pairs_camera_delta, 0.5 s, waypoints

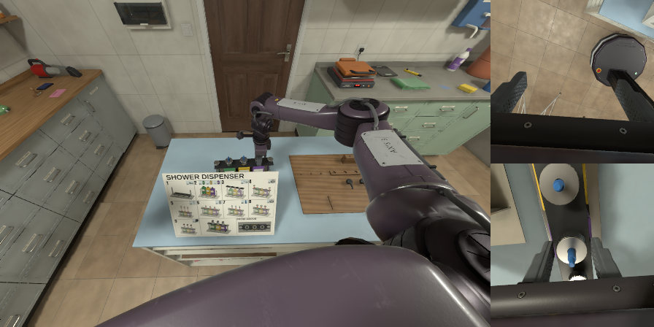R 64 -22 779, 0 61 79, -2 -79 61, 45. L -542 149 254, 0 62 79, 95 -24 18, 110. Base. Head -17 52. Camera 750, 0 -61 -79

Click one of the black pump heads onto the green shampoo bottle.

R: position x=+10 y=-14 z=-19 rotation rx=-0.1 ry=-1.1 rz=-1.6 grip=-3 | L: position x=+0 y=+0 z=+0 | base forward=+0 left=+0 turn_left=+0.0 | head pan=+0.2 tilt=+0.0
